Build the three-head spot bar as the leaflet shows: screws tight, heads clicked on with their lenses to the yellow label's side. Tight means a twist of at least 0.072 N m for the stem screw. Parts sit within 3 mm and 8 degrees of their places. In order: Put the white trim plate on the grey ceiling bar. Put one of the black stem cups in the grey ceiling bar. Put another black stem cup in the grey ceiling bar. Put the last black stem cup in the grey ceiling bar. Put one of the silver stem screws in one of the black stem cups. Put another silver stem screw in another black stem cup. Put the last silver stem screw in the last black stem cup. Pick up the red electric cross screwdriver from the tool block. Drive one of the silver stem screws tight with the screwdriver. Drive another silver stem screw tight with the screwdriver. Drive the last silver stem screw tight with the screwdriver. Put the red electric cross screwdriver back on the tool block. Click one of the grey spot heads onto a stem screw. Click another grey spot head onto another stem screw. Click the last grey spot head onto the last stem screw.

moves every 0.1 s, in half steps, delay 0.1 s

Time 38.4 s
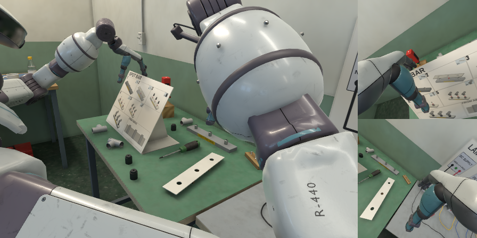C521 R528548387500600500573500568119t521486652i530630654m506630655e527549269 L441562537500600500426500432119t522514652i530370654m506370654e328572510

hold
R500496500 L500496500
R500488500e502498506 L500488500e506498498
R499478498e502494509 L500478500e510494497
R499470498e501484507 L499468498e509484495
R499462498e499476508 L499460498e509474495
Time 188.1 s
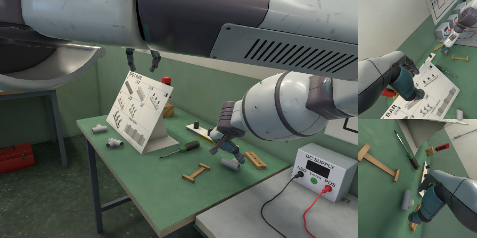C521 R547606439552580531449500586054t521507653i521609654m509554593e573502312 L460540491500600500401500485054t521480653i530405655m506405655e324514482

R500510496506466493500e500492485
R500514496506468493500
R501518497505470496500
R501522497504476498500
R501520497504484498500
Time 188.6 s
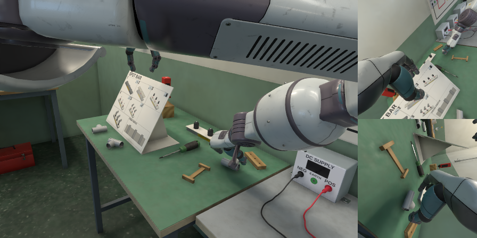C521 R547610439545575548427500568054t521507653i521609654m509554593e573502308 L460540491500600500401500485054t521480653i530405655m506405655e324514482

R499512498502492499500
hold
hold
hold
R500514500
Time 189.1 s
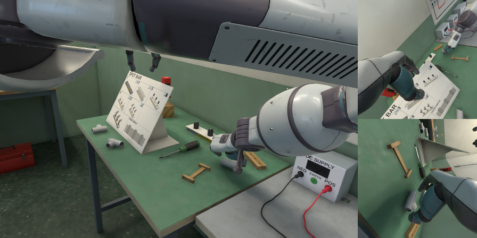C521 R546612439543575550425499566054t521507653i521609654m509554593e573503308 L460540491500600500401500485054t521480653i530405655m506405655e324514482

R500526500500498500500
R500530500
R501520502
R500512500
R499504498
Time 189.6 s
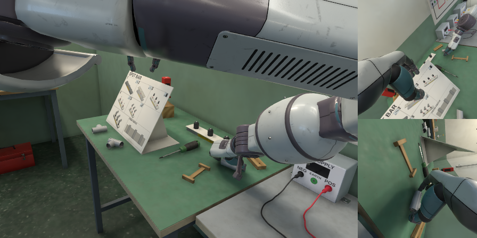C521 R546617439543575551424499565054t521507653i521609654m509554593e572508308 L460540491499600500401499485054t521480653i530405655m506405655e324514482

hold
Rt500504500i500497500
Rt500508500i500494500
Rt500511500i500491500
Rt500511500i500489500
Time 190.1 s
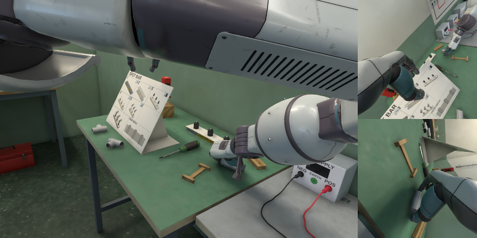C521 R546617439543575551424499565045t521514653i521603654m509554593e572508308 L460540491500600500401500485054t521480653i530405655m506405655e324514482

Rt500511500i500489500
Rt500498500i500498500
Rt501505500i501493500m500500498
Rt502517498i503483498m500499496
Rt502531494i504470494
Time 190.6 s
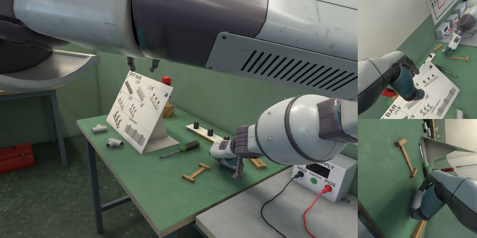C521 R546617439543575551424499565033t521520653i522594654m509554591e572508308 L460540491500600500401500485054t521480653i530405655m506405655e324514482

Rm500500496
Rt503532493i504470493m500500496
Rt502531493i504471493m500500496
Rt502530493i504472493m500500496
Rt502529494i504473494m500500496
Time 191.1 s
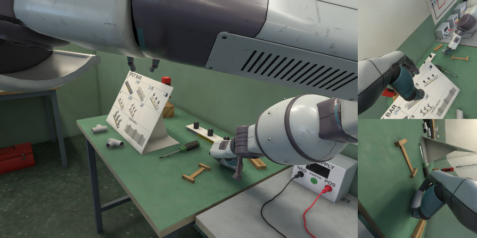C521 R546617439543575551424499565031t521522653i522593654m509554585e572508308 L460540491500600500401500485054t521480653i530405655m506405655e324514482

Rt502527494i504474494m500500496
R500496500t502526495i504475495m500500496
R500480500t502525495m500501497
R501460502498502501500i503476495
R499450507495508504500t501524495i502477495m500502499
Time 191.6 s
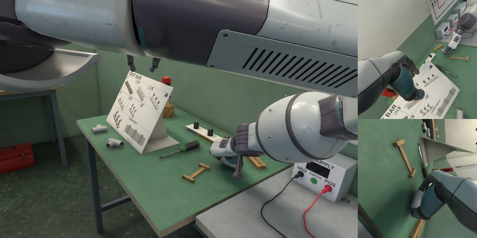C521 R546613439543575550424499565032t522522653i522593654m509555579e573504308 L460540491499600500401499485054t521480653i530405655m506405655e324514482

R497450512491514508500m500501499
R493454523487522515500
R495456533483526516500
R492464541482528519500e502448569
R489468546485528520500e499466562
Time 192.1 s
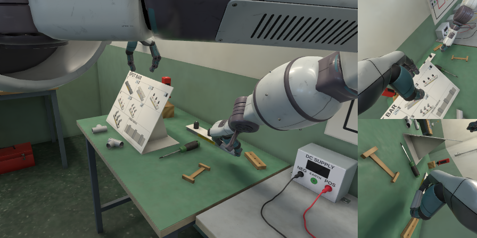C521 R545602445541585533438499579032t522522653i522593654m509556578e574489320 L460540491499600500401499485054t521480653i530405655m506405655e324514482

R488474547485528520500e498480560
R489476550487528521500e496488556
R488482553488528523500e495498554
R487482556490528522500
R486486554490528522500
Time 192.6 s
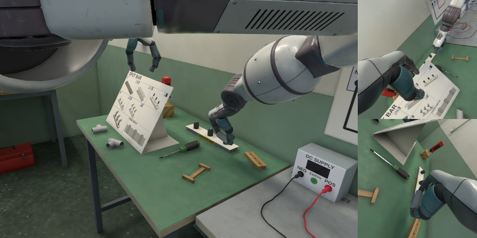C521 R541597457528595512461500592032t522522653i522593654m509556578e573486336 L460540491499600500401499485054t521480653i530405655m506405655e325514483

R489484555493528523500
R489484555495528524500
R488488553495528524500
R490490552497526523500
R490488552497526523500
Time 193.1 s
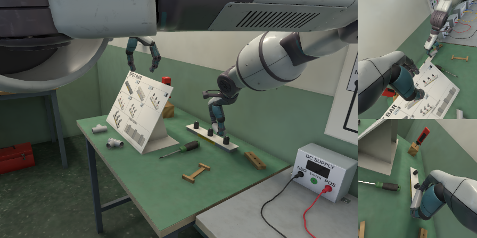C521 R537593471508600501486500599032t522522653i522593654m509556578e570486349 L460540491499600500401499485054t521480653i530405655m506405655e325514483

R490488552499528522500e488504538
R490488552501528523500
R489490550501528523500
R488492549502528525500
R491488550504528524500
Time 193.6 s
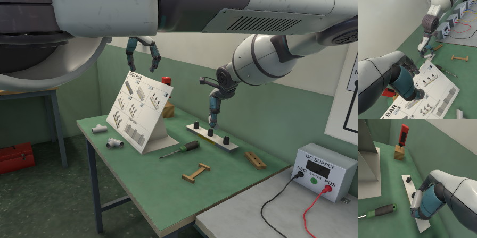C521 R533590485486599501512501599032t522522653i522593654m509556578e567489358 L460540491499600500401499485054t521480653i530405655m506405655e324514482

R491488550506528524500
R488490549508528523500e492518521
R488492549510528522500
R488488549510528522500
R488494547510528522500
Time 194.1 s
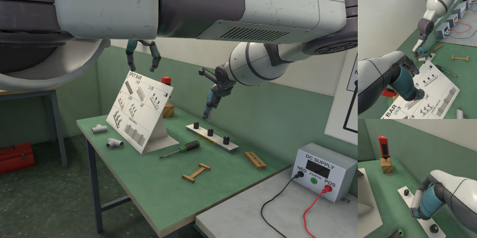C521 R529587499466593512537501593032t522522653i522593654m509556578e565494364 L460540491499600500401499485054t521480653i530405655m506405655e324514482

R490494546511528521500
R489496544513528520500
R488498542515528520500
R487504541515528520500
R486510539517528519500
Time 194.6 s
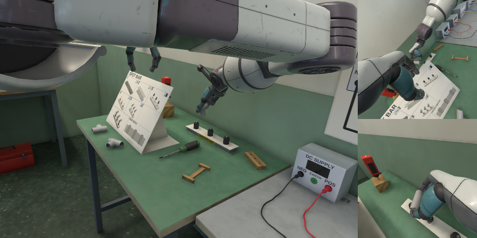C521 R525586512454583532559501581032t522522653i522593654m509556578e562507366 L460540491499600500401499485054t521480653i530405655m506405655e324514482

R489516535519528518500
R491526526518526516500e483586492
R493534518517524514500
R494534511514520511500
R498532505509516507500
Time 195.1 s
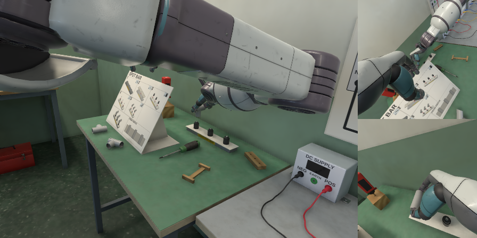C521 R523592519452570553575502566032t522522653i522593654m509556578e558528364 L460540491499600500401499485054t521480653i530405655m506405655e324514482

R500518500508508503500
R499510498
hold
hold
hold
R498500501
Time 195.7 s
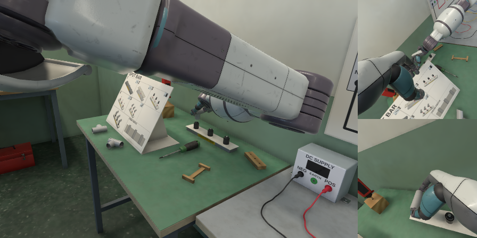C521 R523594519453567557578501563032t522522653i522593654m509556578e556533363 L460540491500600500401500485054t521480653i530405655m506405655e324514482

R498500501
R498500501
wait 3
R499508498498498501500
R499514498496496502500
R499516498
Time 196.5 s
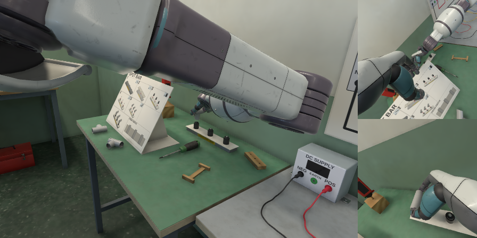C521 R522596519452568556577502564032t522522653i522593654m509556578e556533363 L460540491500600500401500485054t521480653i530405655m506405655e324514482

R500512500
R499514498
R500508500
R500508500
R500508500
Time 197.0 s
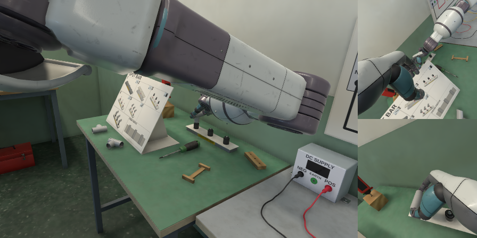C521 R522599519452568555576502564032t522522653i522593654m509556578e555534364 L460540491500600500401499485054t521480653i530405655m506405655e324514482

R500512500e499502503
R500514500e497502503
R500518500e496506502
R498520501t499525495i504476495
R497524499
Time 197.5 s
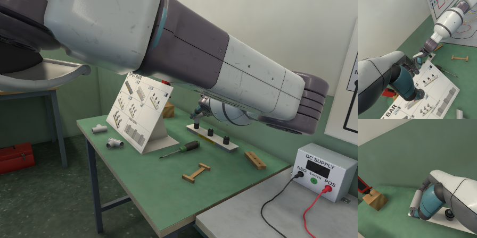C521 R522600519452568555576502565032t524522653i522593654m509556578e555535364 L460540491500600500401500485054t521480653i530405655m506405655e324514482

R497526499
hold
Rt499526495
hold
hold
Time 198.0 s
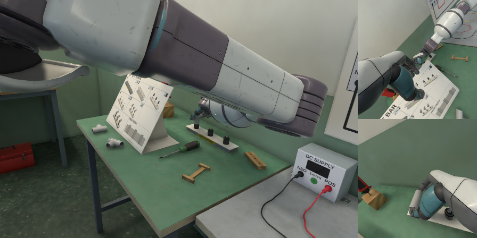C521 R522601519452568556576502564032t525522653i523593654m509556578e555536364 L460540491500600500401500485054t521480653i530405655m506405655e324514482

R498510501
R496500502t499520497i501481497
R497500503t499507499i500494499
Rt501500500i501500500
Rt501500500i501501500
Rt501500500
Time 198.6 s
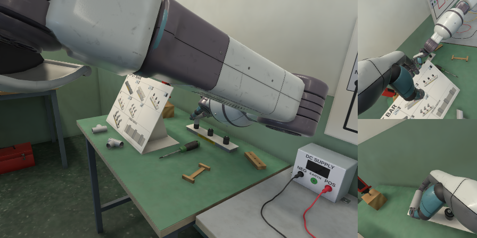C521 R522601519452568555576502564035t524520653i523593654m509556578e555535364 L460540491500600500401500485054t521480653i530405655m506405655e324514483

Rt501500500i500501500
Rt500498500i500503500
Rt500494500i500508501m500499504
Rt498490500i499513501m500500507
Rt498491500i499515500m500500507
Ri499509500m500500508
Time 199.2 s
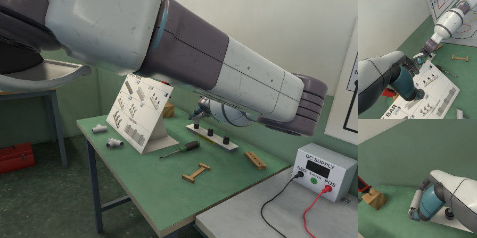C521 R522601519452568555576502564050t523511653i522607655m509555585e555535364 L460540491500600500401500485054t521480653i530405655m506405655e324514482

Rt498498500i499501500m500500506
Rm500499506
Rt499500500i500497500
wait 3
Lt500501500i500498500m500501500
Lt500508501i498490502m500513494
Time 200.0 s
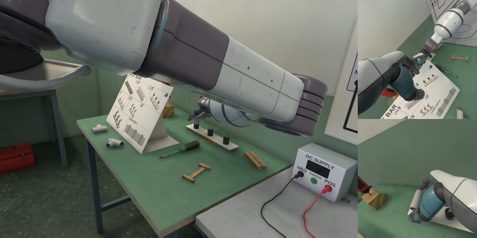C521 R522601519452568555576502564052t521509653i522607655m509554593e555535364 L460540491500600500401500485055t521480653i530405655m506405655e324514482

Lt500520501i495478501m501531475
Lt501525500i493475499m502538451
Lt501524498i494477497m502524453
Lt500517497m501508467
Lt500509498i499493498m501501486
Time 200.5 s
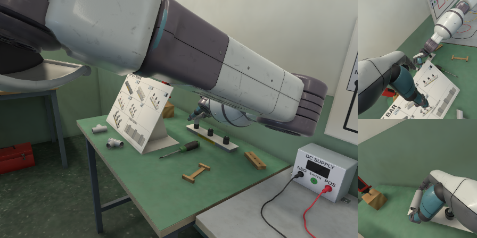C521 R522601519452568555576502564052t521509653i522607655m509554593e555535364 L460540491500600500401500485081t522510653i522373653m508444600e324514482

Lm500501493
hold
hold
hold
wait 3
R507474491 L498502501497512499500t500498501i500509502
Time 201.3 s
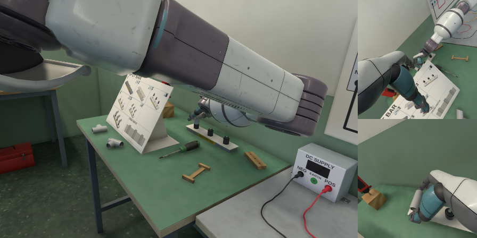C521 R522601519452568555576502564052t521509653i522607655m509554593e555535364 L460540491500600500401500485086t522514652i522370653m508445593e324514482

R515448480497500499500e524460481 L494504502497524499500t500495501i500513502
R523430468494502496500e535440474 L487508506497532499500t500492501i500514501
R527426456490504491500e537432469 L481514506496536500500t500489501i500512500
R532430438486506489500e538430457 L477520508495536498500t500488501i500505500
R536432428484506487500 L474518511495536498500i500504500
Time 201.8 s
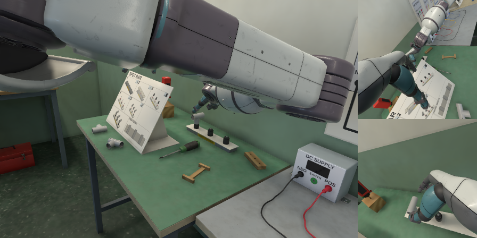C521 R528584509458574553579501562052t521509653i522607655m509554593e563521356 L457543492501600497401501513063t522501655i522389654m508445593e323516481

R537440420482506488500 L472522510494536501500t500495498
R538446416482506488500 L472522512494538501500t499499499i499502500
R539448413481506486500e527438442 L471522513494538501500t499497499
R539450413479506487500 L469522514494536502500t500498500i500503500
R537450414480504489500 L470520515494536502500t500497500i500500501
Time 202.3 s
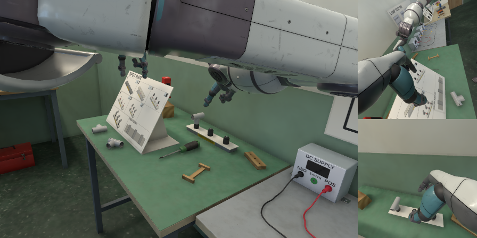C521 R539570487470585543583501556052t521509653i522607655m509554593e571506340 L448549495500600492411503546056t521495653i521391654m508445593e324520481

R537450414480504489500 L470518515494536502500i500499500
R539452413480506489500e512452442 L470518515494538502500i500499500
R539452413480506489500e508452444 L471518515497538503500e526498509
R539452415480506489500e506458443 L472516516497536503500
R539450415480506489500e504464444 L472514516495536504500
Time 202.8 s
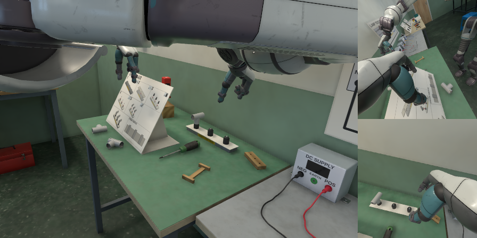C521 R550558463482594530586500551052t521509653i522607655m509554593e574495323 L440553499496599489432506573055t521494653i521391655m508445593e329521482

R539452413478506490500e502468445 L472516516496538506500
R539452413478506490500e500470445 L472516516496538506500
R539450415478508490500e498470446 L474512516498536505500
R538454416478508490500 L473516514498536505500
R534456422478506490500 L473514514499538507500e531482511
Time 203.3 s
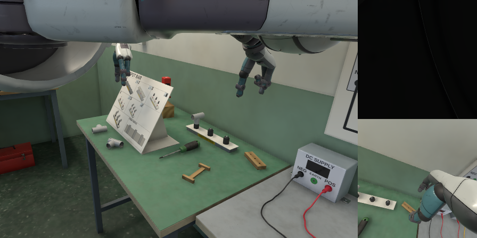C521 R561545440492599514589500545052t521509653i522607655m509554593e574488308 L433557503490599487460508591055t521494653i521391655m508445593e336521484

R531462432478506490500 L474516516499538507500e526470515
R522472455481506491500 L474516516499538507500e523464514
R512488477484504494500 L473520514499538507500e521468513
R504492494 L473518514501536506500e520468511
R502500499495502498500 L474524511501536508500e516460511
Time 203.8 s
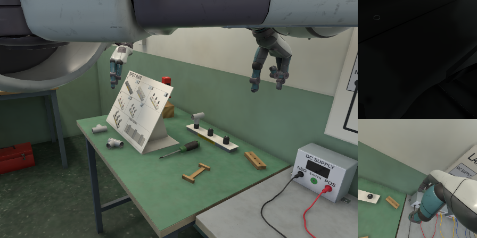C521 R566539429499600501591500542052t521509653i522607655m509554593e573485305 L425562507482598490494509599055t521494653i521391655m508445593e341514487

L474524509503538507500e514448511
L473526508502538506500e511448510
L472530506502536506500e509456507
L472534506504536505500e509468505
L473540503504538505500e505482502
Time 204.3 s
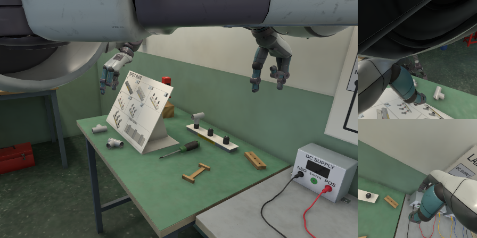C521 R566539429500600500591500541052t521509653i522607655m509554593e573485305 L417570509476597499528507596055t521494653i521391655m508445593e344502489

L473546499504538505500e503484503
L473552499506536504500e502474504
L472556497507536501500e503466503
L473560494507536501500e508466503
L474566491507536501500e507480501
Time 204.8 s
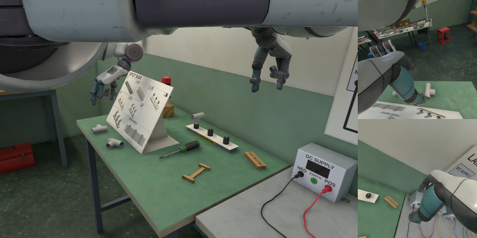C521 R566539429500600500591500541052t521509653i522607655m509554593e573485305 L410584509476596513558504581055t521494653i521391655m508445593e345495490

L476576491505536502500e503506501
L479578492504536500500e500520500
L482582493504534500500e502528499
L487578495506532499500e506528498
L491564495504526500500e508524499
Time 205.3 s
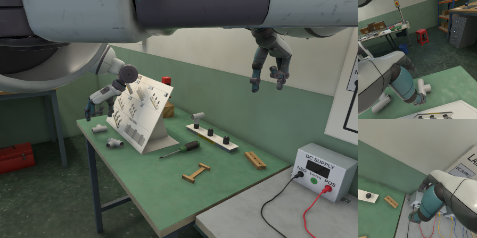C521 R566539429500600500591500541052t521509653i522607655m509554593e573485306 L405606508481595524581501558055t521494653i521391655m508445593e346500490

L496548495504518500500
L499526498503510501500
hold
hold
hold
L500514500
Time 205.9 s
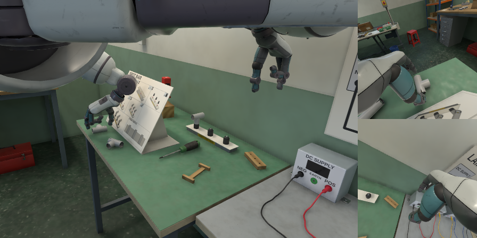C521 R566539429500600500591500541052t521509653i522607655m509554593e573485306 L404612507483595527586501551055t521494653i521391655m508445593e348503490

L500526500
L500528500
L500520500
L500512500
hold
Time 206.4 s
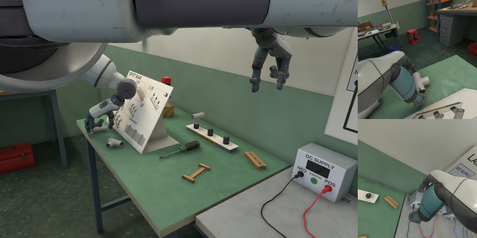C521 R566539429500600500591500541052t521509653i522607655m509554593e573485306 L404618507483595527586501551055t521494653i521391655m508445593e349506490

L500500500
Lt500497500i500502500
Lt500494500i500505500
Lt500490500i500508500
Lt500489500i500510500
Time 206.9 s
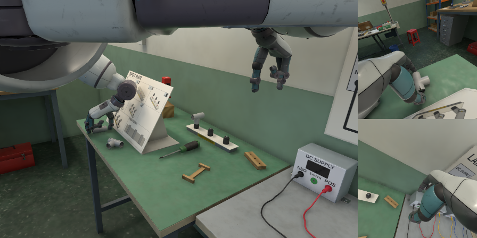C521 R566539429500600500591500541052t521509653i522607655m509554593e573485306 L404618507483595527586501551047t521488653i521396655m508445593e349506490

Lt500488500i500511500
Lt500490500i500511500
Lt500499500i500503500
Lt501489499i502512499m501500497
Lt502477496i503523496m501501496
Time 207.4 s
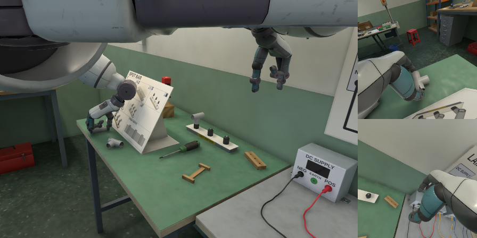C521 R566539429500600500591500541052t521509653i522607655m509554593e573485306 L404618507483595527586501551034t521480653i522405655m508446592e349506490

Lt502471494i504528494
Li503525494m500500496
Lt503468493i504529493m500500496
Lt503470494i504528494m500500496
Lt502471494i504527494m500500496
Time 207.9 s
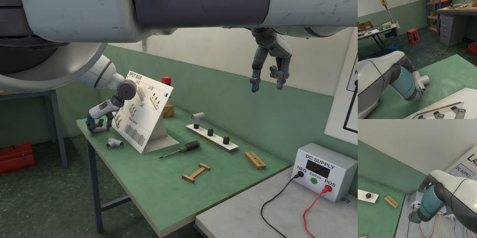C521 R566539429500600500591500541052t521509653i522607655m509554593e573485306 L404618507483595527586501551031t522478653i522408654m509446586e349506490

Lt502472494i504525494m500500496
L500496500t501475495i503524495m500500496
L500480500i503523495m500500497
L500458500499498498500t501476495m500499497
L502440499497492497500i503522496e481466502
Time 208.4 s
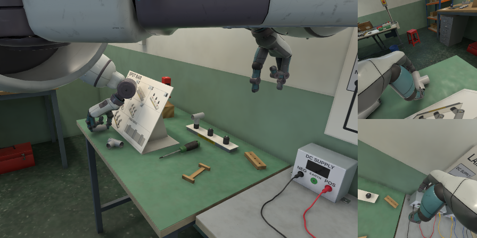C521 R566539429500600500591500541052t521509653i522607655m509554593e573485306 L404613507483595527586501551031t522479653i522408654m509446580e347504490

L506430499493484494500e481464502
L516418502492474491500e478466499
R500500500 L524410500489468490500e478468499
L532412499490466487500e484470498
L536422497491466484500e487476499
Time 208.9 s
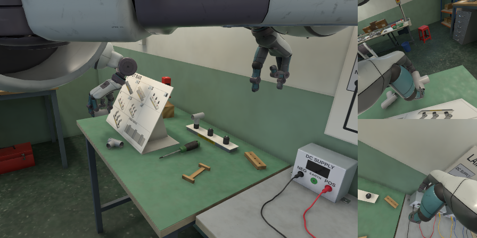C521 R566539428500600500591500541052t521509653i522607655m509554593e573485306 L409592507486598517572498570032t521478653i522407654m509445579e342495490

L543426499493466483500t501477496i503521496m500499500
L547432497493466483500
L550436496495466483500
L552440495496468482500
L554446494496468482500e493484499
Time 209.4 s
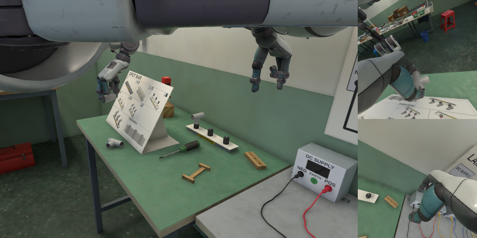C521 R566539429500600500591500541052t521509653i522607655m509554593e573485305 L422574505497599510546492588032t521478653i522407654m509444579e339491489

L556448493498466481500e493482499
L556450493500466480500e490486498
L558452492502468480500e488490497
L560454492502468480500e490492498
L560458492502466480500e490494498
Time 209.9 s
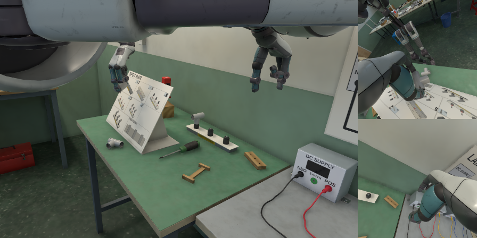C521 R566539429500600500591500541052t521509653i522607655m509554593e573485305 L438561503511599512516486598032t521478653i522407654m509444579e338487489

L559460490505466481500e488492497
L561460491506468480500e488492497
L561462489506468480500e490492498
L561466489506468480500e490492498
L561468491508468479500e493490499
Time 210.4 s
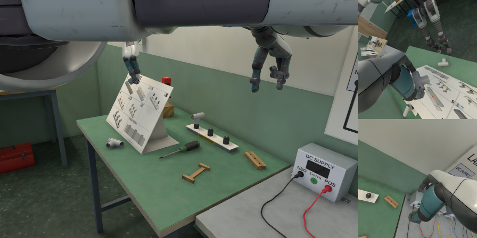C521 R566539429500600500591500541052t521509653i522607655m509554593e573485306 L455550501521595523483480597032t521478653i522407654m509444579e336484488

L561472489509468481500
L561474489509468481500
L561474489511468480500
L561480489512468482500
L562486488512468482500e513480501
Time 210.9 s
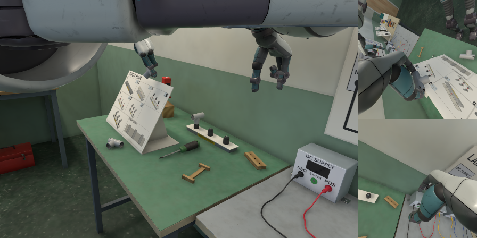C521 R566539429500600500591500541052t521509653i522607655m509554593e573485306 L471543499526588539453477585032t521478653i522407654m509444579e337481489

L562490488512468482500
L563492490513466484500
L561500489513466484500
L561502491513468484500
L561506491513468484500
